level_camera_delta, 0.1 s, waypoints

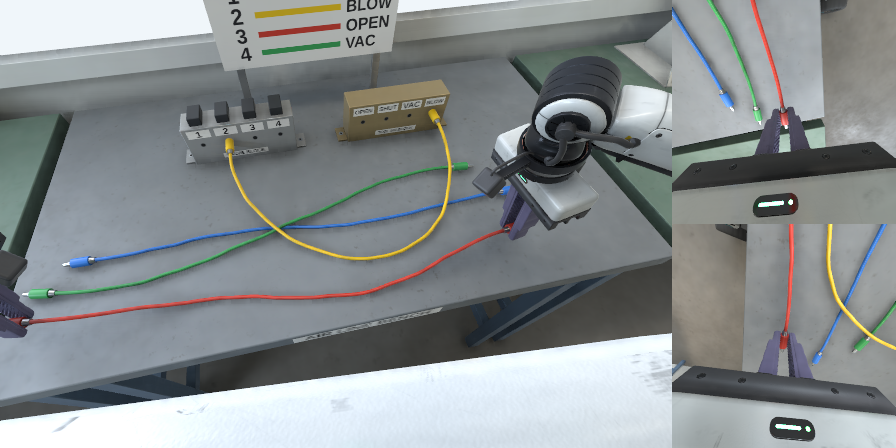R 289 448 284, 24 97 7, -30 0 95, 14. L -439 448 129, -24 97 -3, 12 0 -99, 14. Base. Head -7 57. Camera 500, 0 84 54, 100 0 0

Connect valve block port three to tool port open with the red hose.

R493481515500493500486 L504482518500507500486 B500500500 E500499
